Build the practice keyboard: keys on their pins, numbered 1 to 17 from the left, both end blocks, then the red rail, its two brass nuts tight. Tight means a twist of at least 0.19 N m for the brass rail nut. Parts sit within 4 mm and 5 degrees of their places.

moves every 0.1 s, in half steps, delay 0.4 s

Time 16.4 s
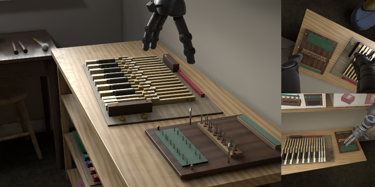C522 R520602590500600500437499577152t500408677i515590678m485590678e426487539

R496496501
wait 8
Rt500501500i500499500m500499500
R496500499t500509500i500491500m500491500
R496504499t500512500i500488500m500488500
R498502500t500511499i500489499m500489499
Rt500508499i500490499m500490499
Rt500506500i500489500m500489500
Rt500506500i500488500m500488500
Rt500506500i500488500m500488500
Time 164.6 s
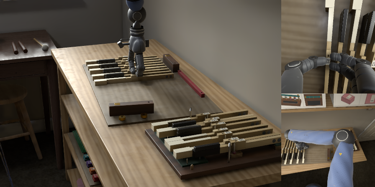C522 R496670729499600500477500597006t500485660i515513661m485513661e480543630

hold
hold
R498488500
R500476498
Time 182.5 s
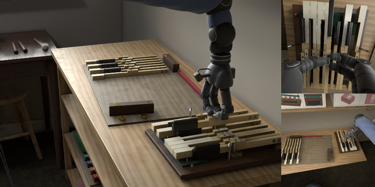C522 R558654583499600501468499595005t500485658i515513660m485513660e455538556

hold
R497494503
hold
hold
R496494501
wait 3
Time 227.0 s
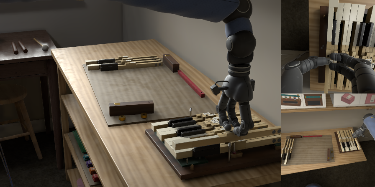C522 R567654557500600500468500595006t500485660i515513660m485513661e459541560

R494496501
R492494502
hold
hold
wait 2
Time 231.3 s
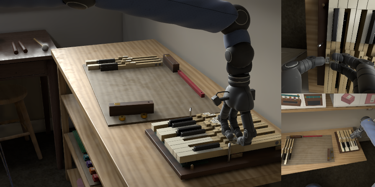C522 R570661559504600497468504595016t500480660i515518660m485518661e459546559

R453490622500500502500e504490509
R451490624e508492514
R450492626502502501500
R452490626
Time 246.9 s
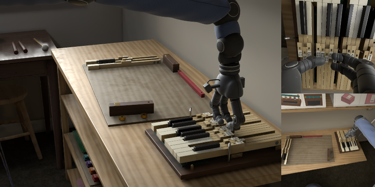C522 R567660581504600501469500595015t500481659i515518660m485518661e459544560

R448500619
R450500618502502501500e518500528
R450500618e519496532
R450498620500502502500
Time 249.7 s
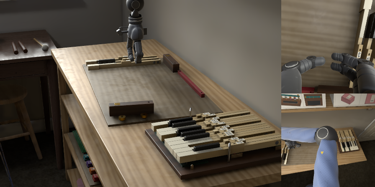C522 R492664760500600500476500597015t500481659i515518660m485518661e477541659

R486506533
R492506517
R494504508
R497502503
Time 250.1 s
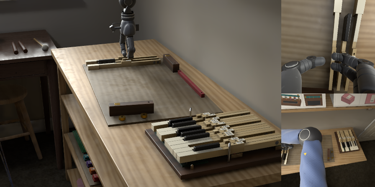C522 R485664776499600500476500597015t500481659i515518660m485518661e474543673

hold
hold
hold
hold
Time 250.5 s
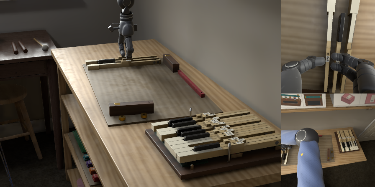C522 R484666779500600500476500597015t500481659i515518660m485518661e473544677

hold
R498498500
hold
hold
R498498500
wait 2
R498502500
R498506500
R498512500
R498516500
R496514501
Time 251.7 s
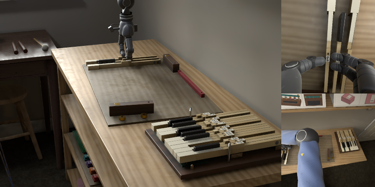C522 R484666779500600500476500597015t500481659i515518660m485518661e473544677

R498508500
R498502500
hold
Rt500505500i500495500m500495500
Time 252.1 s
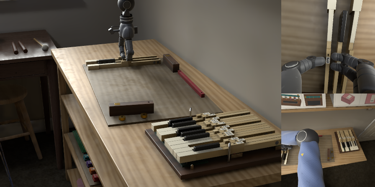C522 R484669779499600500476500597015t500481659i515518660m485518661e473547677

Rt500506500
Ri500495500m500495500
Rt500504500i500495500m500495500
Rt500500499i500498499m500498499
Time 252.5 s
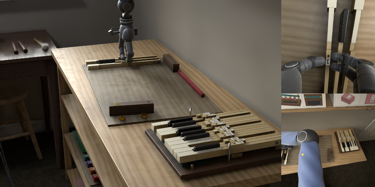C522 R484670779500600500476499597014t500481659i515518660m485518660e473547677

Rt500503496i500497497m500497497
Rt500506495i500495496m500495496
Rt500507495
Rt500508496i500494498m500494498
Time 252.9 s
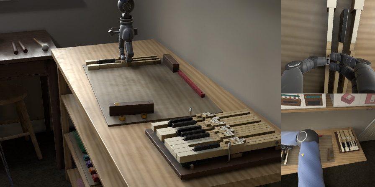C522 R484670779500600500476500597006t500485660i515513661m485513661e473547677

hold
Ri500494497m500494497
hold
hold
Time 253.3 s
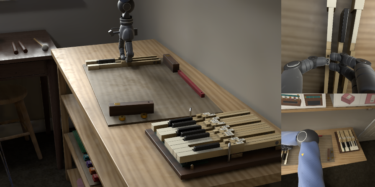C522 R484671779500600500476500597006t500485659i515513660m485513660e473548677

R498486500
R498472499
R498448492
R500430484e496440483
R504438466e495428472
R507456447e503450454
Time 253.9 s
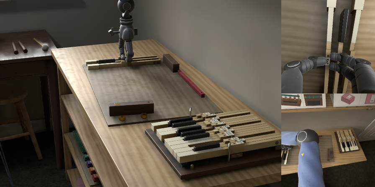C522 R484669779500600500476500597006t500485659i515513660m485513660e473546677

R514478418e515478422
R522490393e520490400
R522494379e517492390
R522492379500498500500e512492387
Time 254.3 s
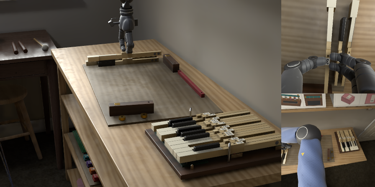C522 R485658774500600501476499597006t500485659i515513660m485513660e473535672

R526490378e506492389
R528492377498498500500e502494388
R531494379e497496393
R533492378498498500500e492494397
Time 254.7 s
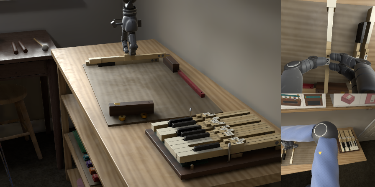C522 R489655752500600501476499597006t500485659i515513660m485513660e476530651

R535492379498496500500e488498398
R537492379e484500399
R537492381e481502402
R539492380498498500500e478502407
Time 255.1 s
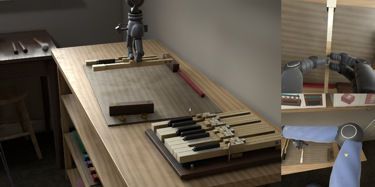C522 R496654725500600501475499597006t500485659i515513660m485513660e476528625

R542492382e477512409
R544492381498498500500
R546492381498498499500
R548490382500498498500
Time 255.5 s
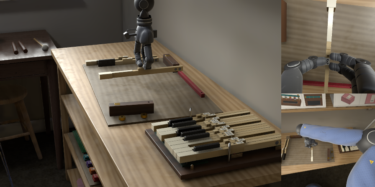C522 R505653697500600501473499596006t500485659i515513660m485513660e472527601

R549490384e473510435
R551492386498498499500e473504445
R552492388e478506456
R553492387498498500500e479506458
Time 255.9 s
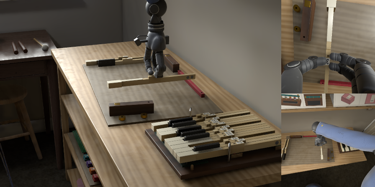C522 R516652667500600501471499596006t500485659i515513660m485513660e464530576

R556490389e483510465
R556492390e485508473
R559492392e489508480
R558492398e495508489
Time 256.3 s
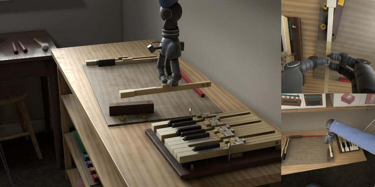C522 R527651645500600501470499595006t500485659i515513660m485513660e459530566

R549498417e501510498
R537504435e505512503
R524510457
R514512476
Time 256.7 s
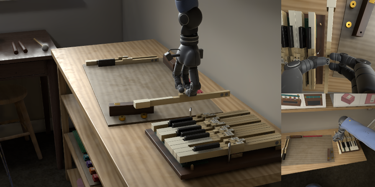C522 R542650617499600502469498595006t500485659i515513660m485513660e455531558

R507510488
R501504496
R498500500500498498500
hold
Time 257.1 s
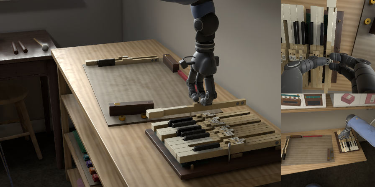C522 R550652604499600501469498595006t500485659i515513660m485513660e456533558

R496496501500500498500
hold
hold
hold
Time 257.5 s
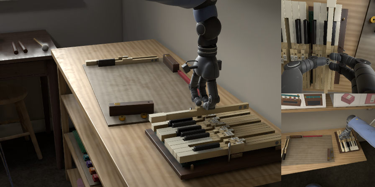C522 R551654602499600501468499595006t500485659i515513660m485513660e456534558

hold
R497494503
hold
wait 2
R496496501
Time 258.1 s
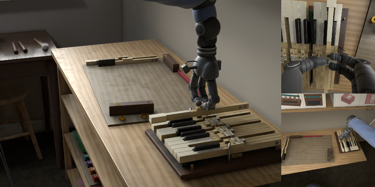C522 R551654602500600501468499595006t500485659i515513660m485513660e456534558

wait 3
R501496504
R505498505500500498500
R510500506499502496500
R512500507
R512498507500500498500
R508498506
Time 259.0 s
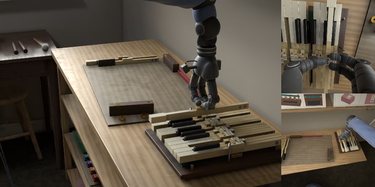C522 R551654603500600501468499595006t500485659i515513660m485513660e456534558

R503496503500500498500t500508494i500495497
hold
hold
hold
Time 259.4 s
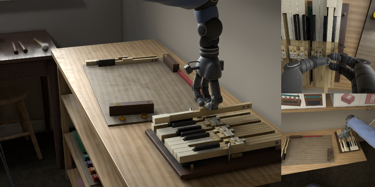C522 R554655604502600500469500595006t500485659i515513660m485513660e457535560

R499500502
R499504502
R496506501
R496510501
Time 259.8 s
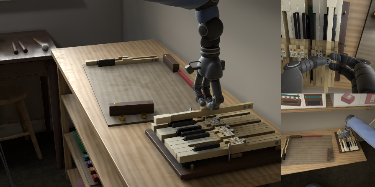C522 R555655604502600500469501595006t500485659i515513660m485513660e458535561

R496514501
R496514501
R498514500e510526506
R498514500e509532504
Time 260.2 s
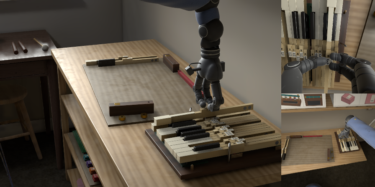C522 R555657604502600500469501595006t500485659i515513660m485513660e458536561

R496512501e507526502
R497506503t500506496i500496498m500496498
Rt500502499i500499500m500498500
R496498501t500499500i500501500m500501500
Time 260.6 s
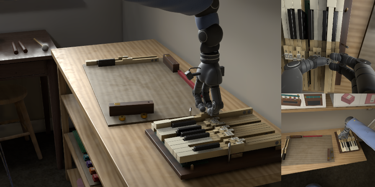C522 R555660604502600500469501595006t500485659i515513660m485513660e458538561

Rt500498500i500502500m500502500
Rt500496500i500504500m500504500
Ri500504500m500504500
hold
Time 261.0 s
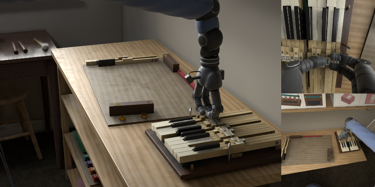C522 R555663604502600500469501595006t500485659i515513660m485513661e459541560

hold
hold
hold
R497482505
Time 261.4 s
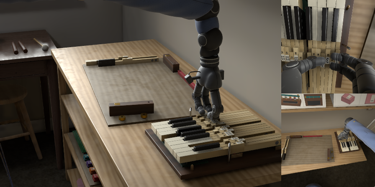C522 R555663604502600500469501595014t500481659i515517660m485517661e459541560

R493470512
R484468535
R475474562
R466486591e519494532
R457498614e523496540
